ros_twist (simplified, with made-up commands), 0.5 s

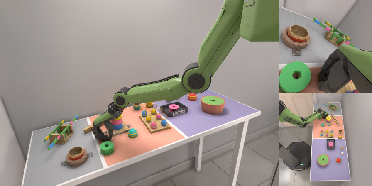R 594 -132 19, 0 0 -100, 100 5 0, 31, tips 15 24 125, 21 70 125, 4 70 126, -12 69 122. Base. Camera 236 452 498, 27 -88 -38, -96 -27 -6

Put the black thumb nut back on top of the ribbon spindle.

twist: {linear: {x: 0.000, y: 0.000, z: 0.023}, angular: {x: 0.00, y: 0.00, z: 0.00}}
gripper: {position: 0.013}
thumb: {thumb_x: 0.002, thumb_y: 0.025, thumb_z: -0.006}
index: {index_x: -0.001, index_y: -0.019, index_z: -0.003}
middle: {middle_x: 0.000, middle_y: -0.013, middle_z: -0.002}
ring: {ring_x: 0.000, ring_y: -0.008, ring_z: 0.000}
cmd_vel: {linear: {x: 0.000, y: 0.000}, angular: {z: 0.000}}
